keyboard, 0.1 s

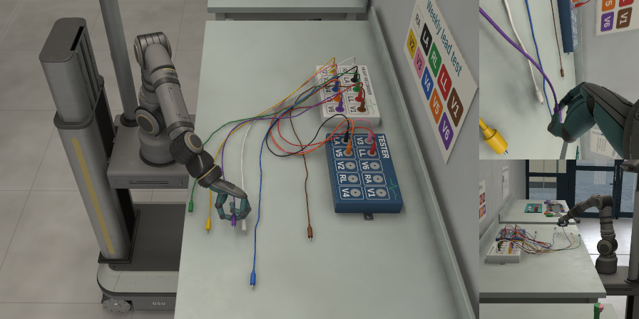R -20 1017 766, 3 81 -59, 100 -4 0, 2, tips 15 28 90, 15 49 92, 5 36 54. Base. Camera 1917, -1 72 69, 100 1 0

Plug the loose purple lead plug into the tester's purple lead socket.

> d22 r4 w10 i4 e2 l2 x2
